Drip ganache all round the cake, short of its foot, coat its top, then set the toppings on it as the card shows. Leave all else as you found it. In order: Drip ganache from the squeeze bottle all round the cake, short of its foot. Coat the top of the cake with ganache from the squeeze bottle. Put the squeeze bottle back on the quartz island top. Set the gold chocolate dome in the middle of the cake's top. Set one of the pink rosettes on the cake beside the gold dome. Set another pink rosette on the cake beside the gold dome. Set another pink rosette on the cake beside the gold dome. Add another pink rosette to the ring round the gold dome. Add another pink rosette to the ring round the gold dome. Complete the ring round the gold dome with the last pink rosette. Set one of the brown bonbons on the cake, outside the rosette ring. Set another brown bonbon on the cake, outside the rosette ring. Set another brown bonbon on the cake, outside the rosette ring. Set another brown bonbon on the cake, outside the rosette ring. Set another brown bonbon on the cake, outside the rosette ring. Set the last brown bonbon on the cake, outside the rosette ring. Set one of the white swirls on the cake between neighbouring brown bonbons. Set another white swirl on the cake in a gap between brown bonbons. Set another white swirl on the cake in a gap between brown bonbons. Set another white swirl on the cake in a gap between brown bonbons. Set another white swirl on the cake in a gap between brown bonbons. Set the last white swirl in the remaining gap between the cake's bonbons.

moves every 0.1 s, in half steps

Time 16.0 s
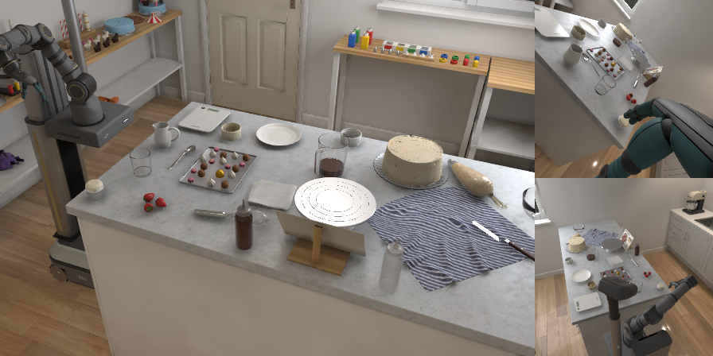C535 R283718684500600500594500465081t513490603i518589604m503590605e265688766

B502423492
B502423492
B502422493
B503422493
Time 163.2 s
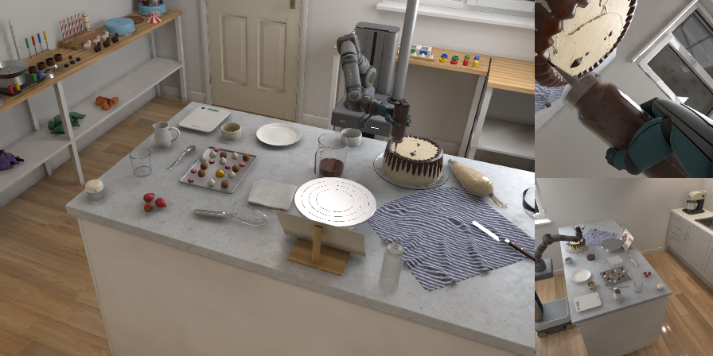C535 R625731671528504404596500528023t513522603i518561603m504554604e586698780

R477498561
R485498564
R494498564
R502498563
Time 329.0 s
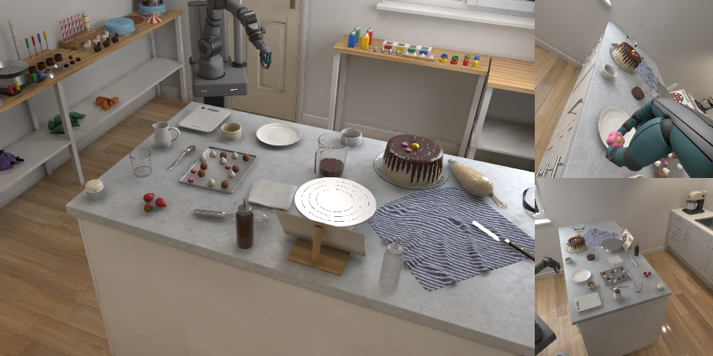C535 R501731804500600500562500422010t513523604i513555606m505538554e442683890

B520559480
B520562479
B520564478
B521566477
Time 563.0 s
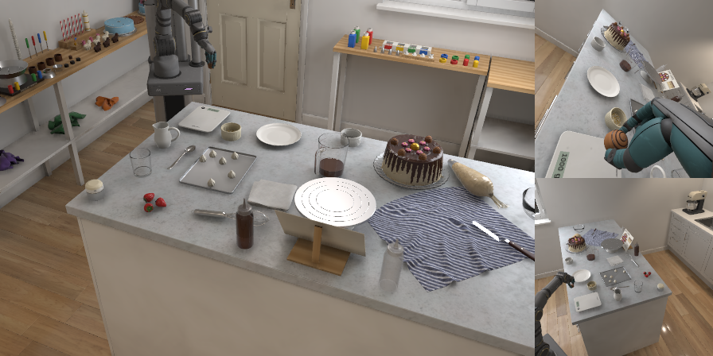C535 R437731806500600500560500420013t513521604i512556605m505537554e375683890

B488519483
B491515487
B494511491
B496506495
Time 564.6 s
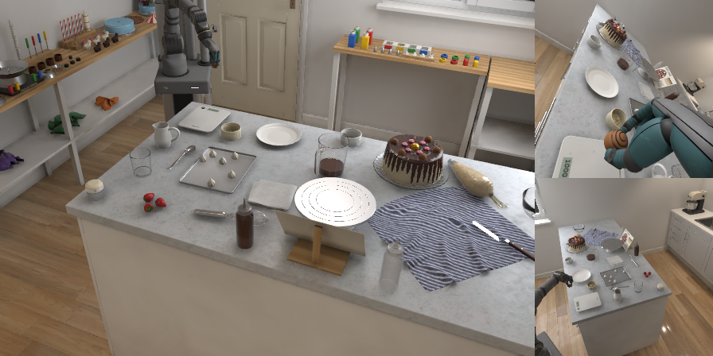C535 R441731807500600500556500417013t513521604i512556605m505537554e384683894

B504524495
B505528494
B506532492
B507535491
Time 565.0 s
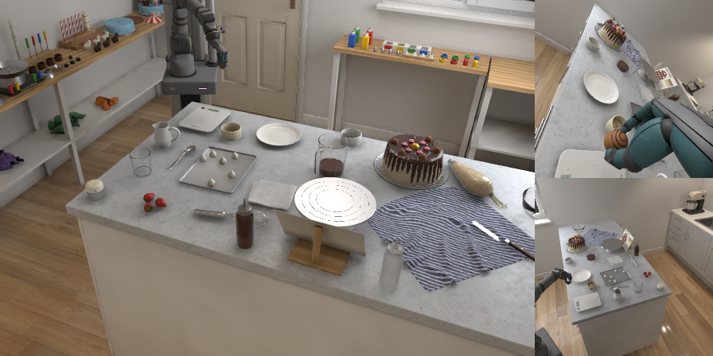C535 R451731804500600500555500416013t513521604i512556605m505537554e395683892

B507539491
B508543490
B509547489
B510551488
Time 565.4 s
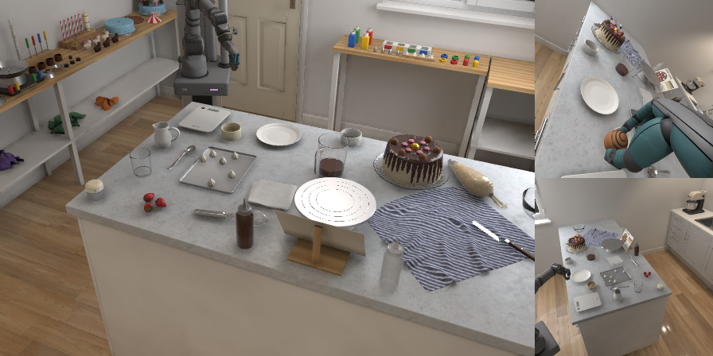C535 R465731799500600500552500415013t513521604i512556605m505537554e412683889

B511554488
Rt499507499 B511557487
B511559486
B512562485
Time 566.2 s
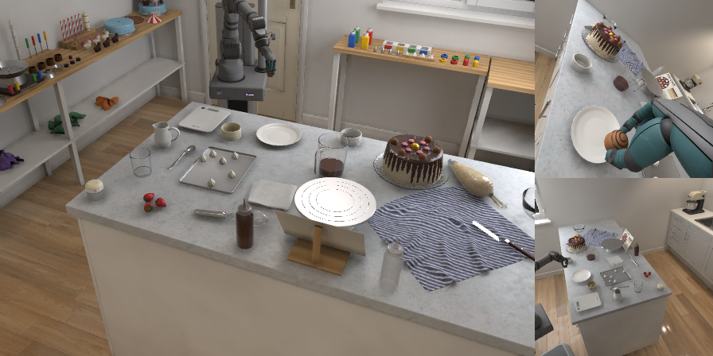C535 R507731783500600500545500411013t512521604i512556605m505537554e461683877

B514572483
B514573483
B515574483
B515575482
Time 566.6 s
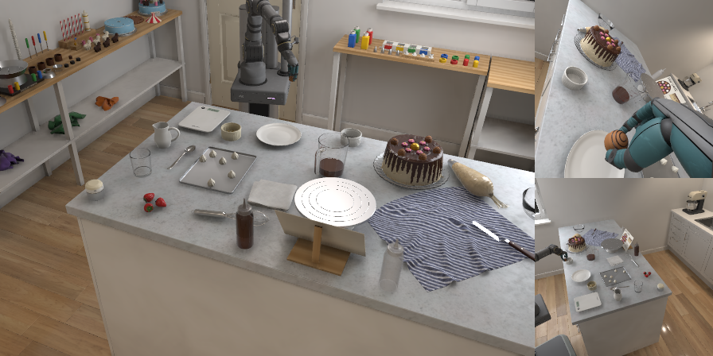C535 R531731771500600500540500408013t512521604i512556605m505537554e490683868

B515576482
B515576482
B515576483
B515576483
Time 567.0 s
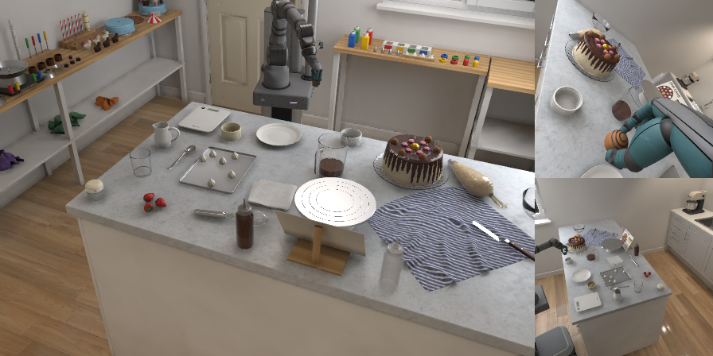C535 R555731758500600500535500406013t512521604i512556605m505537554e519683857

B515575482
Rt502507499 B515574482
B515573483
B514572483
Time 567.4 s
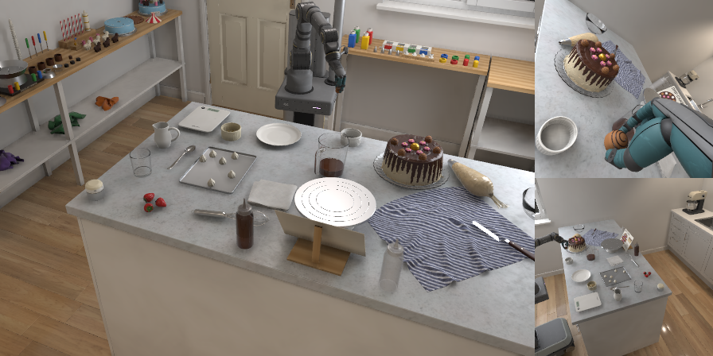C535 R578731744500600500530500405013t513521605i512556605m505537554e547683844

B514570484
B514568484
B513566485
B512564485
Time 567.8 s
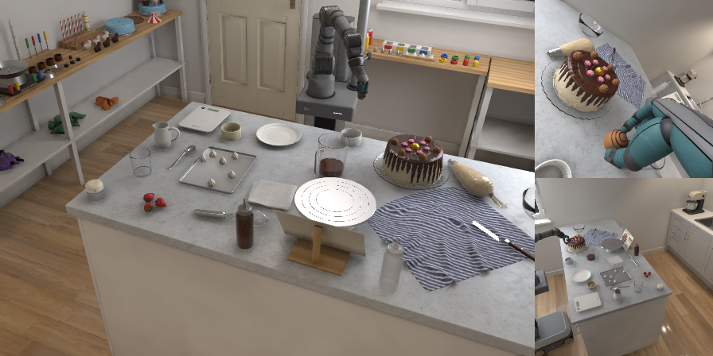C535 R598731730500600500526500403013t513521605i512556605m505537554e573683831

B512562485
B512559486
B511556487
B510553488
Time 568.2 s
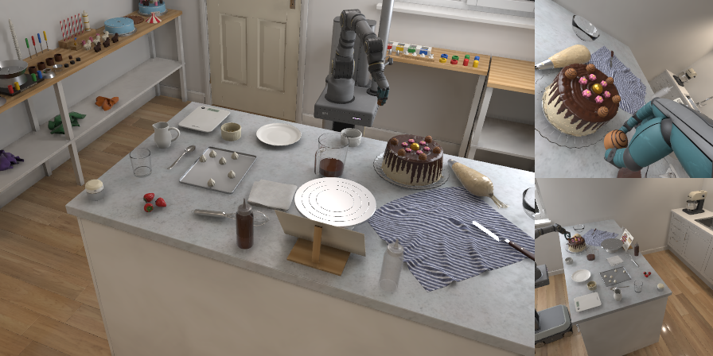C535 R616731717500600500522500402013t513521605i512556605m505537554e594683819

B509550488
B509546489
B508542490
B507538491
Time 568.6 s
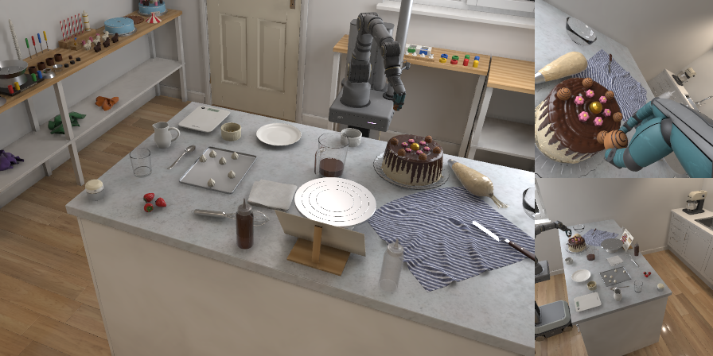C535 R629731706500600500519500402013t513521605i512556605m505537554e611683809

B507535492
B506531493
B505526494
B504522495
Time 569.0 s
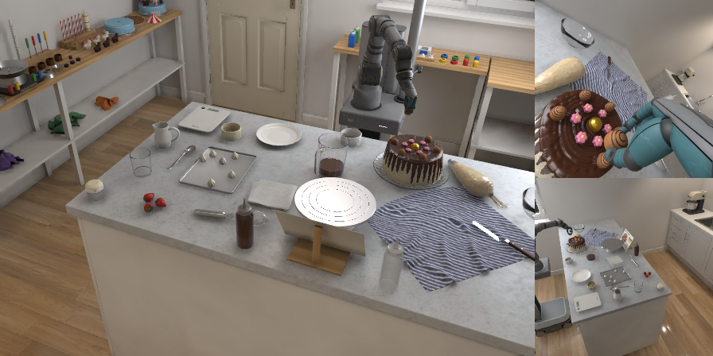C535 R638731698500600500517500401013t513521605i512556605m505537554e622683802

B503518496
Rt499507498i501494499 B503514497
B502509498
hold
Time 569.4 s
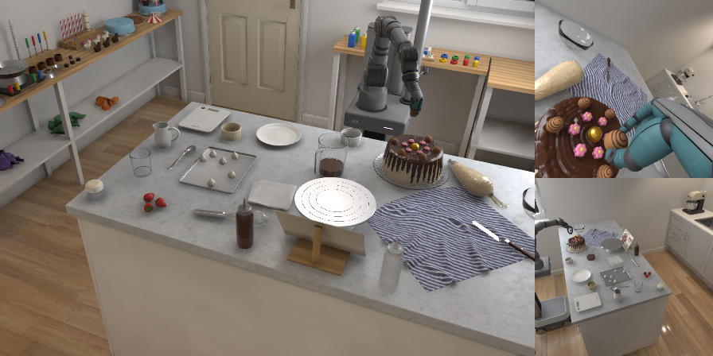C535 R642731695500600500516500401013t512521604i512557605m505537554e627683799

hold
R497500503500498500500
R500510509498490501500
R501522517497478499500
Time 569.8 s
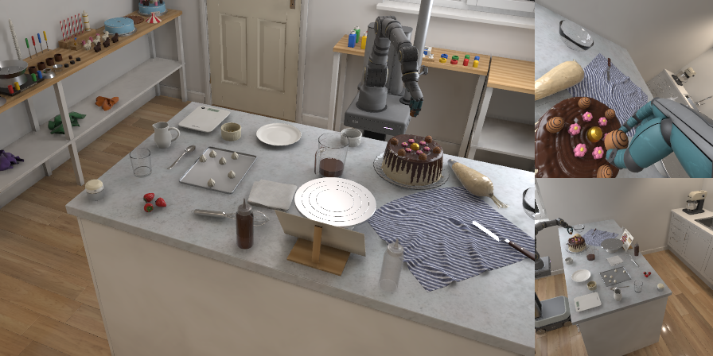C535 R641732695500600500517500401013t512521604i513557605m505537554e627683799

R500532524495464498500t502506499
R499540527495450498500
R500546524492440497500
R499550522491436495500
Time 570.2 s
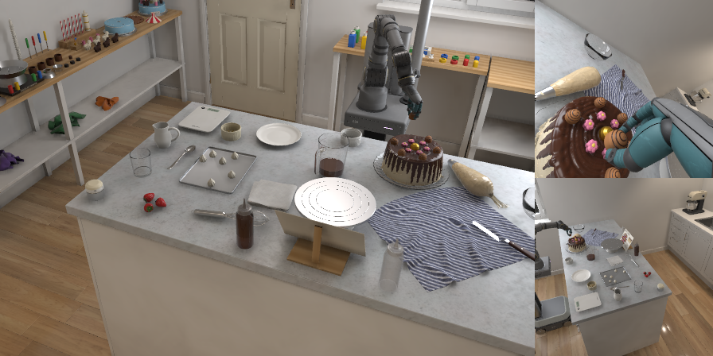C535 R642737699501600497539497408013t513521604i513557605m505537554e626682801

R499556518491432495500
R498562514493434494500
R498576510494448496500
R498588505497466497500
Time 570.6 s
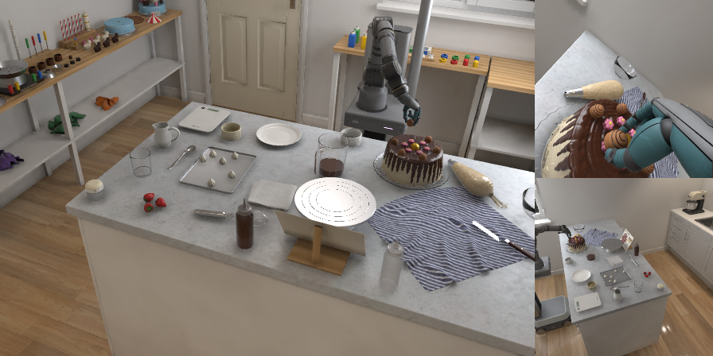C535 R642747702505600494567492427013t513521604i513556605m505537554e623684797

R499582503
R498566501499492498500
R498542501
hold
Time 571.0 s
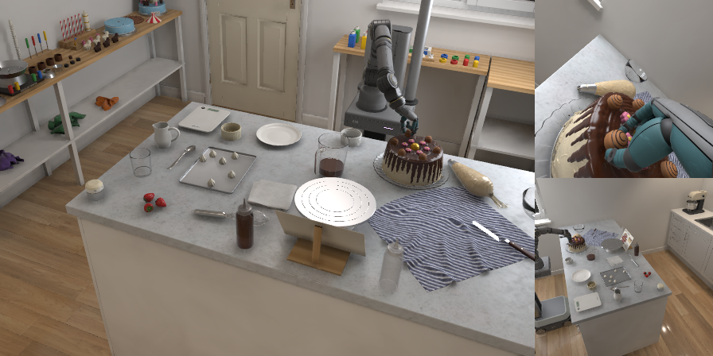C535 R642758702507600494573491432013t513521604i513556605m505537554e620685793

hold
hold
hold
R498500501t500505499i501495499
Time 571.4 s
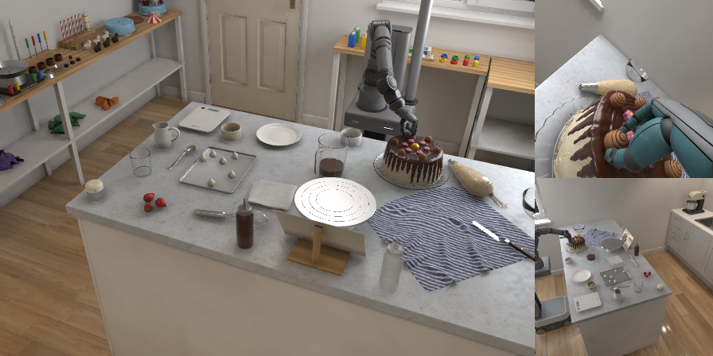C535 R642759702507600494573491432013t513521604i513556605m505537554e620686793

R498502501t500502500i500498500
Rt500499500i500501500
R498498501t500499500i500501500
R498488501t500498500i500502500
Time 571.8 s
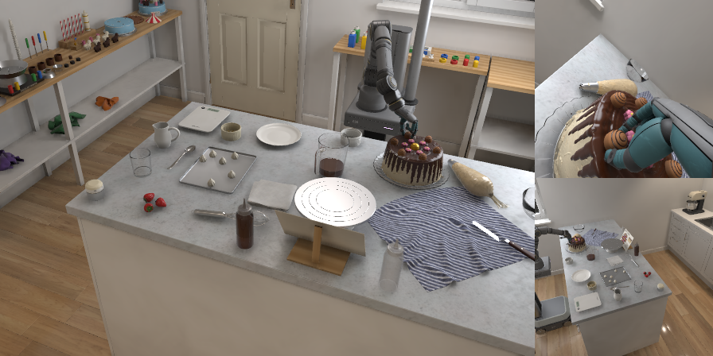C535 R642760702507600494573491432016t513520605i513558606m505537554e620686793

R497472499t500498500i500502500
R493448499t500496500i500504500
R484428498500502500500t500497500i500504500m500500502
R456420495501514502500t500498500m500499504
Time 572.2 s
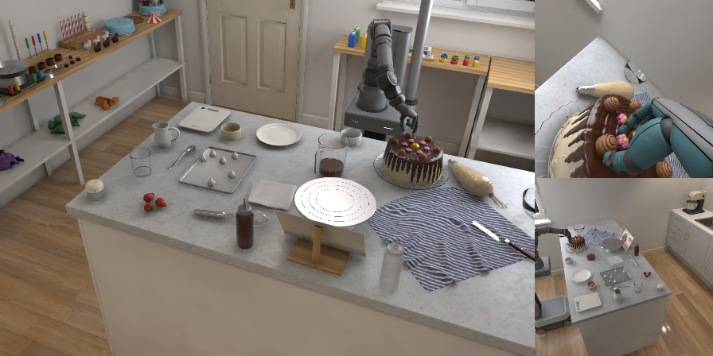C535 R641754702507600494573491432020t513517605i513562606m505538555e621685794

R426420491501530502500m500499506
R398432488503546503500m500500505
R384442486503558503500m500500504
R382454485505564502500i500499500
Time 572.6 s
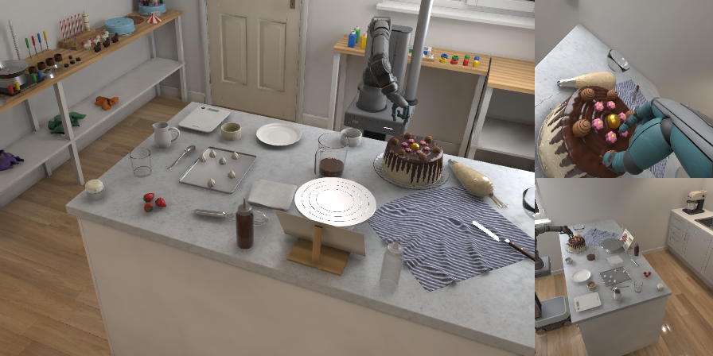C535 R628742700504600494558493419021t513516605i512563606m505537561e621683798

R382462485503568503500
R384468486504570500500
R387472487503570503500
R389474486504570500500
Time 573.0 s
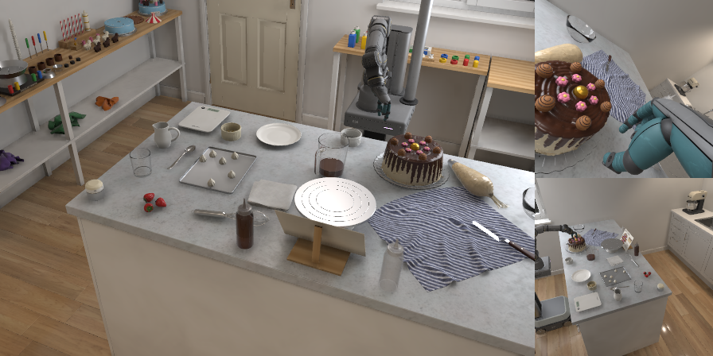C535 R610737698502600496525495403021t513516605i513562606m505537562e621683800

R386478485505570502500
R382480485504570500500
R377480485504568500500
R379482484503562501500
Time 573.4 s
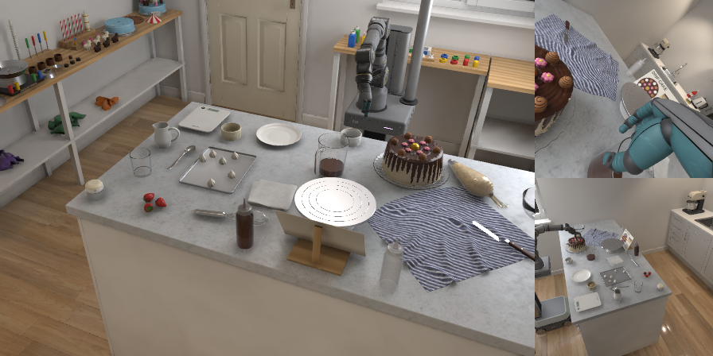C535 R592734696500600498488498401021t513516605i513562606m505537562e619684796

R386484485503554501500
R405488488503540501500
R426492491502528499500
R452494495
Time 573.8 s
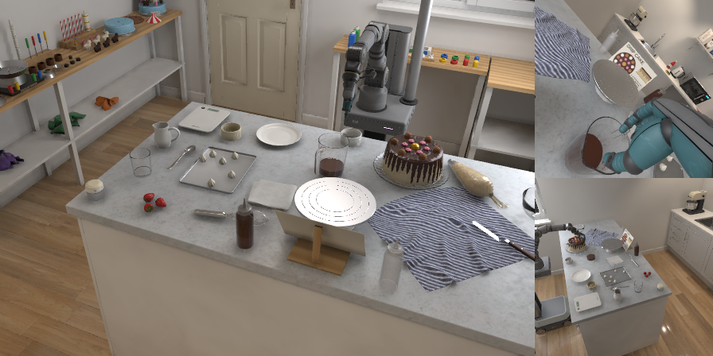C535 R577731694500600500464500407021t513516605i513562606m505537562e616687790

R475498498500508500500
hold
hold
hold
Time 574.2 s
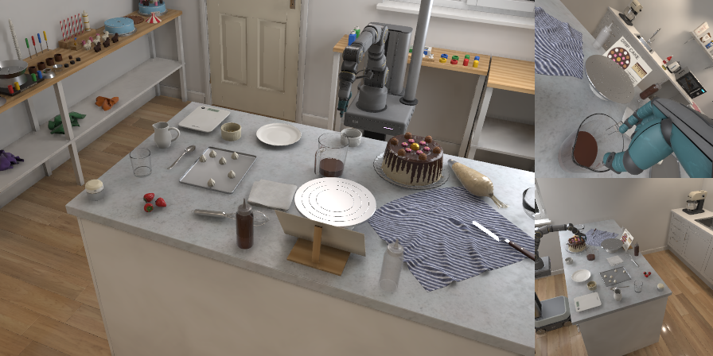C535 R574731693500600500460500408021t513516605i513562606m505537562e615688789

hold
B499499501
B498495502
R498498501 B497490504
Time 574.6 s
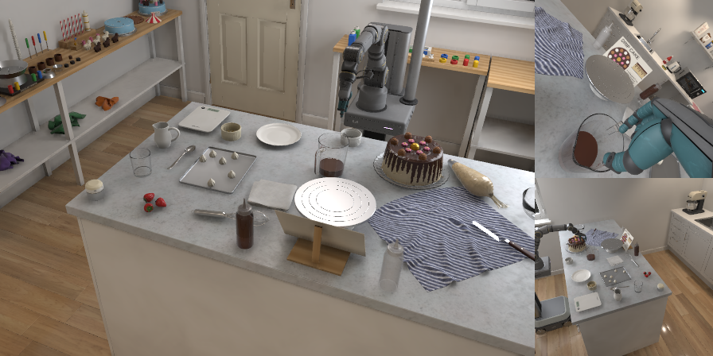C535 R574731694500600500461500408021t513516605i513562606m505537562e615688790

B495485506
B494481508
B492478510
B491474511
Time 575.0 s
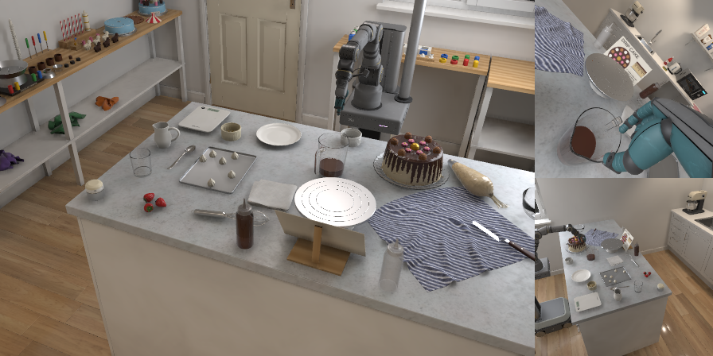C535 R570731698500600500463500407021t513516605i513562606m505537562e610688794

B490470513
B489465515
B487462516
B486458517
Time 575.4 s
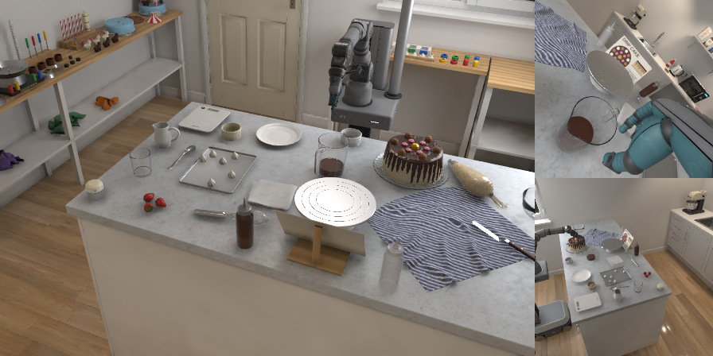C535 R565731705500600500467500406021t513516605i513562606m505537562e600688803

B485455519
B485452521
B484449522
B482446523
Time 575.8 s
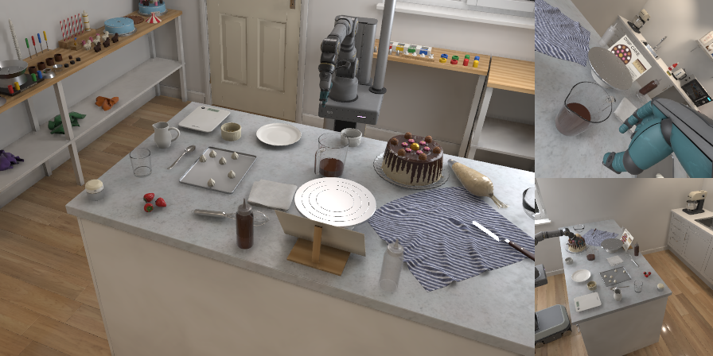C535 R556731715500600500472500404021t513516605i513562606m505537562e585688815

B481443524
B481440526
B480437527
B479435527
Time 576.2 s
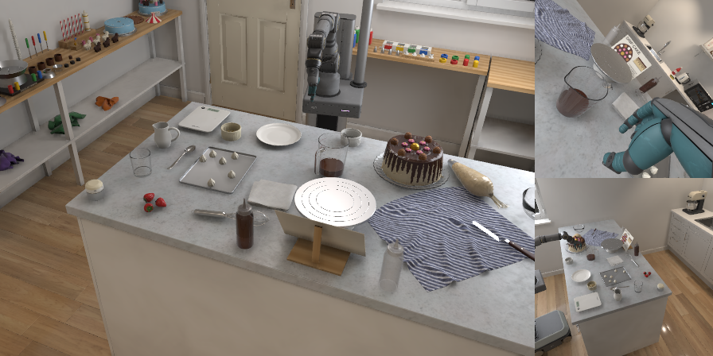C535 R545731726500600500480500402021t513516605i513562606m505537562e566688828

B479434528
B479432529
B478430530
B477429530
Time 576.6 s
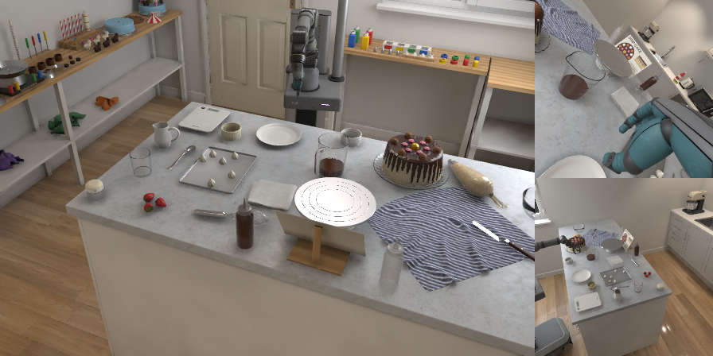C535 R531731738500600500488500401021t513516605i513562606m505537562e543688842

B477428531
B477427531
B477426531
B477426531
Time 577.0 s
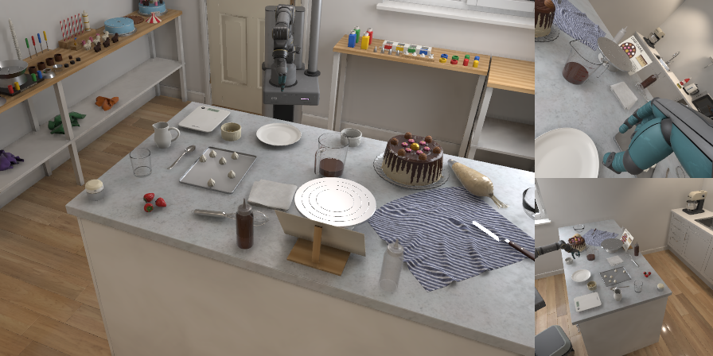C535 R514731750500600500497500400021t513516605i513562606m505537562e517688854

B477426531
B477426531
B477427531
B477428531
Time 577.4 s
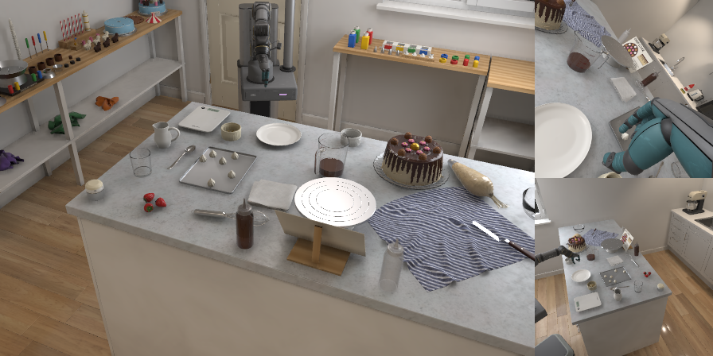C535 R496731760500600500506500400021t513516605i513562606m505537562e490688864

B477428531
B477429530
B478431530
B479432529
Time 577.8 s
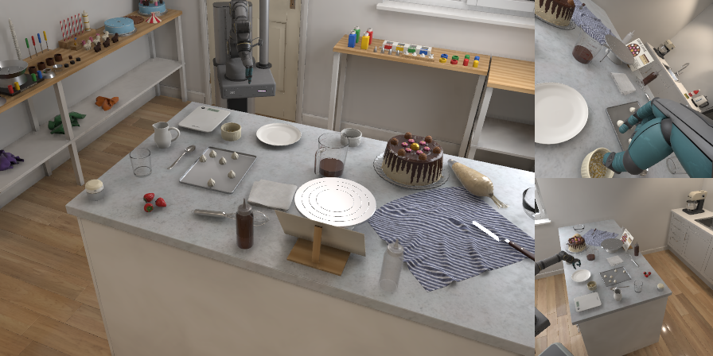C535 R479731768500600500515500401021t513516605i513562606m505537562e463688871

B479434528
B479436527
B480439526
B481441525
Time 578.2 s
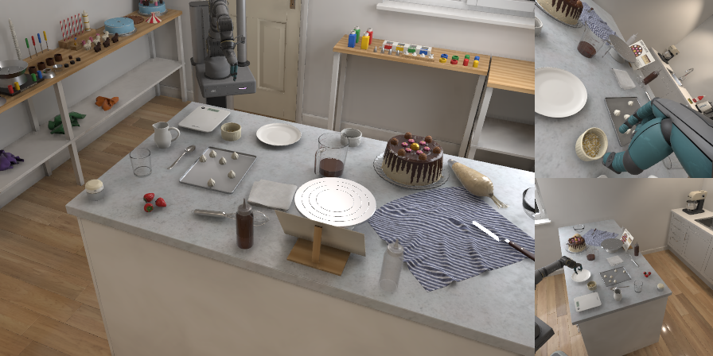C535 R462731774500600500523500403021t513516605i513562606m505537562e438688876

B482444524
B483447523
B484450521
B485452520
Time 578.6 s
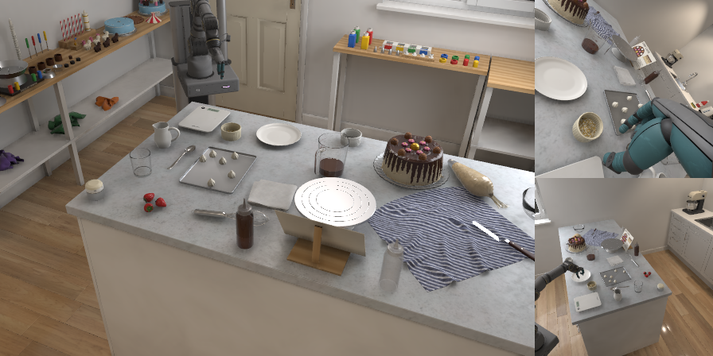C535 R448731778500600500530500405021t513516605i513562606m505537562e417688878

B485456519
B486460517
B488464515
B490467514
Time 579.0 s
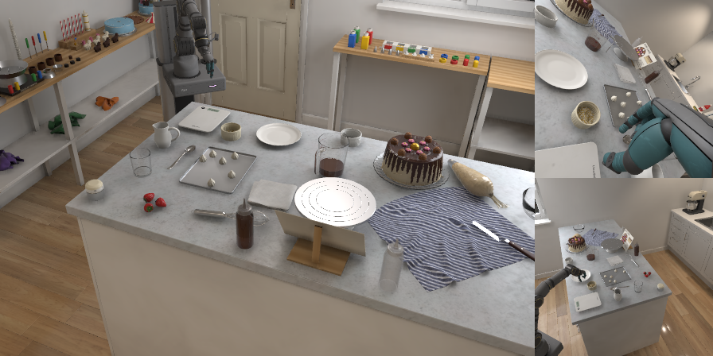C535 R437731781500600500535500406021t513516605i513562606m505537562e401688878

B490471513
B491475511
B493479509
B495483507
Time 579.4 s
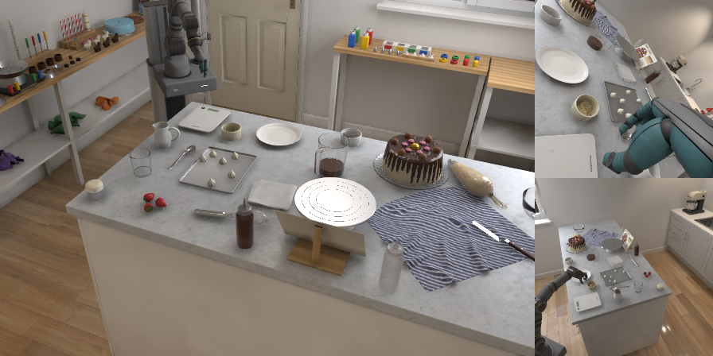C535 R430731782500600500538500408021t513516605i513562606m505537562e391688878

B496487505
B497491504
B498495502
hold
